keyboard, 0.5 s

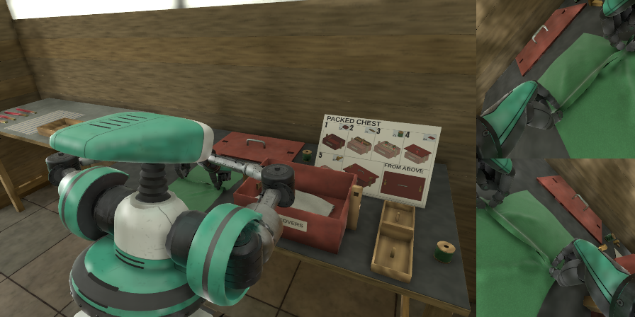R -121 674 1030, 0 100 -2, 36 2 93, 0, tips 16 42 123, 16 59 124, 6 44 65, -10 42 58, -22 41 52. L -288 672 1137, -2 100 -1, -67 -2 -74, 0, tips 16 -38 124, 16 -59 125, 7 -43 70, -10 -41 62, -22 -39 56. Base. Camera 1499, -3 47 88, 100 6 0

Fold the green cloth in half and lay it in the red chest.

R> r22 s1 L> r21 w1 thumb 0 -6 0 index 1 7 -1
